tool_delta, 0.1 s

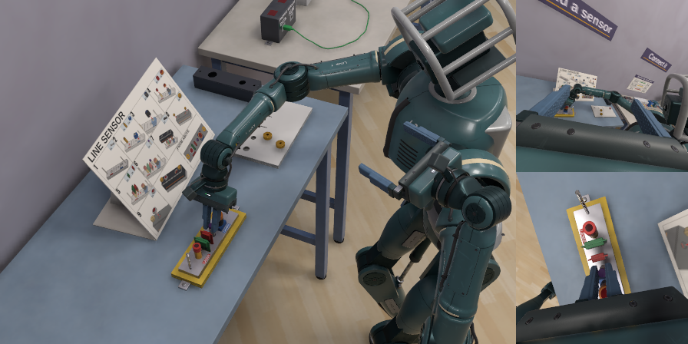R -194 1321 1081, -15 95 -26, -87 -1 48, 13. L 187 856 862, -65 7 76, 73 -20 65, 110. Base. Camera 1388, -4 72 69, 100 6 0

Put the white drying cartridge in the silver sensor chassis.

R498500505500500500487 L500500500 B500500500
